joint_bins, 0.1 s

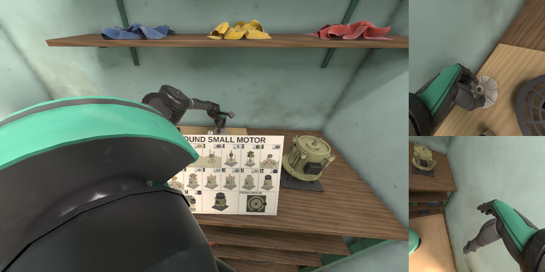R joints 112 105 -57 126 -72 100 -161, 259 -376 481, 0 0 -100, 99 14 0, 96, tips 15 -12 123, 21 106 124, 4 106 125, -13 107 122, -28 104 102. L joints 74 59 -111 39 111 -25 6, 535 633 36, 0 -1 -100, -89 -46 1, 25, tips 15 -19 124, 15 -74 125, 7 -44 73, -10 -41 65, -21 -39 59. Torso joints 411. Base. Head 57 39. Camera 50 72 581, 42 65 -63, 84 -55 -1

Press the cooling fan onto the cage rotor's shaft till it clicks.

128 128 128 128 128 128 128 255 128 128 128 128 128 128 128 128 128 128 128 128 128 128 128 127 127 128 126 128 128 128 60 128 128 128 128 128 128 128 128 129 128 128 128 128 128 128 128 128 128 128 128 128
